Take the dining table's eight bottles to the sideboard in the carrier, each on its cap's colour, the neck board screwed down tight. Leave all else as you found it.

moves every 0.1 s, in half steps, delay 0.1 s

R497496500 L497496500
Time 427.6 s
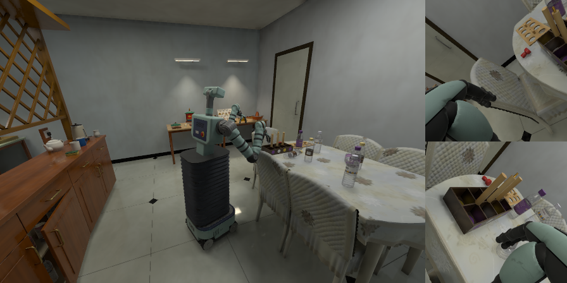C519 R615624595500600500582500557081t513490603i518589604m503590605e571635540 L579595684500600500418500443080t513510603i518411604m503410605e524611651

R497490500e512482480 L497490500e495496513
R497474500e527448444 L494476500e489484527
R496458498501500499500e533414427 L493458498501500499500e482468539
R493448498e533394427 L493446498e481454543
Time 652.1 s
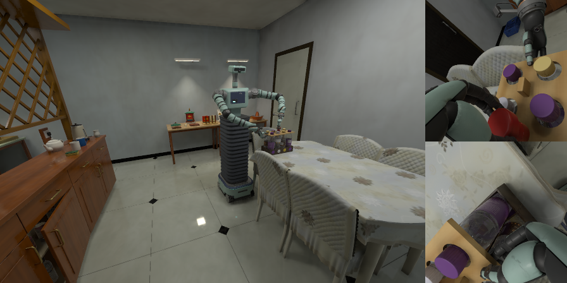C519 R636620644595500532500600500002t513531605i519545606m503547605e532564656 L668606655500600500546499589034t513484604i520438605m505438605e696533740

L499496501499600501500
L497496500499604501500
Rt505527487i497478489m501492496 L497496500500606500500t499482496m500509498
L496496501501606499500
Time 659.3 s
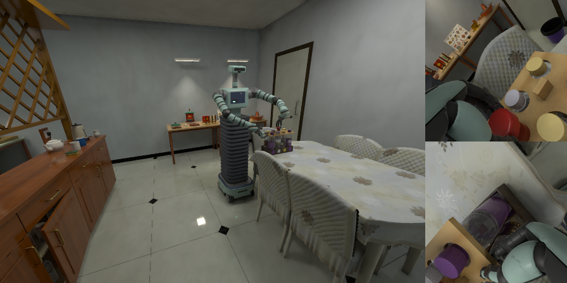C519 R635620644595500532500600500002t513531605i518545606m504546605e532564656 L668606655500600500510500401033t514484604i520438605m506437605e674540700

hold
hold
L493494501499498499500t498487497i499506499m500507498
L494494503499494499500t499496500i500502500m500502500
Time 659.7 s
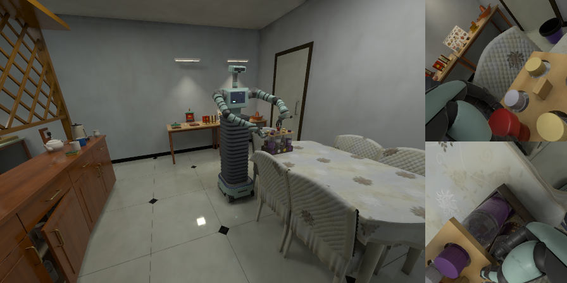C519 R635620644595500532500600500002t513531605i517545606m503546605e532564657 L668606655499600499510500400034t514484604i520438605m506437605e674540700

L496494501500492500500t500501500i500499500m500499500
L496494501500486500500t500501500i500499500m500499500
L496496501501452499500t500502500i500498500m500498500
L496496501501416499500t500502500i500498500m500498500
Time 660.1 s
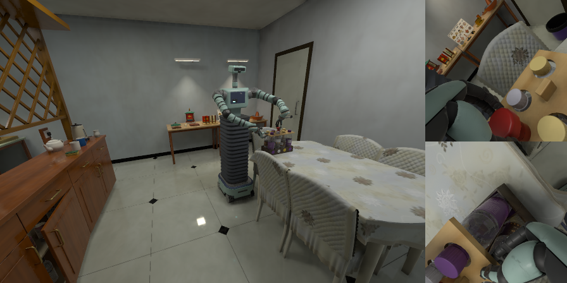C519 R635620644595500532500600500002t513531605i517545606m503546605e532564657 L668605655500600500529500404038t513486605i520436605m506435605e674540700

L497496503500402500500t500506500i500494500m500495500
L500498503499398501500t500505500
L500498503499396501500t500503500i500497500
L498496504500398500500e545498565
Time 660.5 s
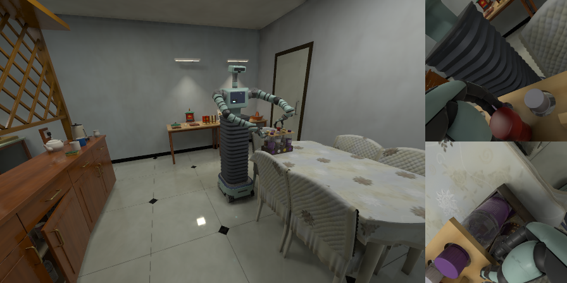C519 R636620644595500532500600500002t513531605i517545606m503546605e532564657 L668606655500600499582500443047t513491605i520431605m506431605e679541706

R497496503 L498496504500398500500t499500500
L498496504499398501500
L497496503499398501500
L497496503499398501500
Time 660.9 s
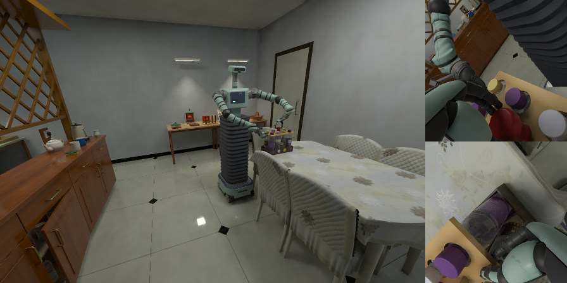C519 R635620644595500532500600500002t513531605i517545606m503546605e532564656 L668606655501600500598499518048t513491605i520431605m506431605e689540723

L497496503499398501500e527470566
L498498504500400500500
L497498503500408500500
Rt503527487i499478488 L494496503499418501500e508478523
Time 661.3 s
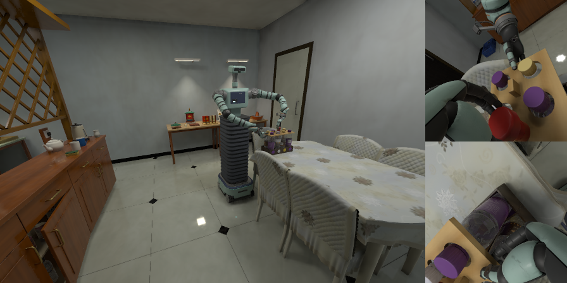C519 R635620644595500532500600500002t513531605i517545606m503546605e532565656 L669606655501600501558498582048t512491605i520431605m506431605e695533737

L491496503499420501500e498530530
L493496501499412501500e489564529
L500496500499402499500
L500496500499398499500
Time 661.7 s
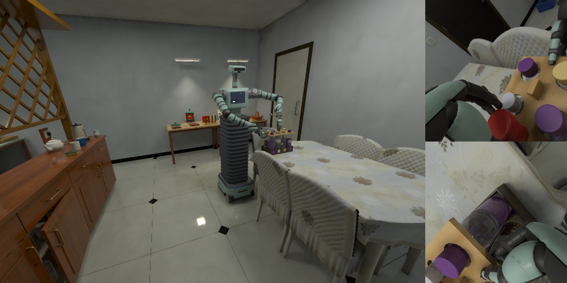C519 R636620644595500532500600500002t513531605i517545606m503546605e532564657 L668606655499600501497499600048t512491605i520431605m506431605e695537743

L500496500499396499500
L500496500500396497500
L499496501500396497500t500496500i500505500m500505500
L499498501501396499500t500495500
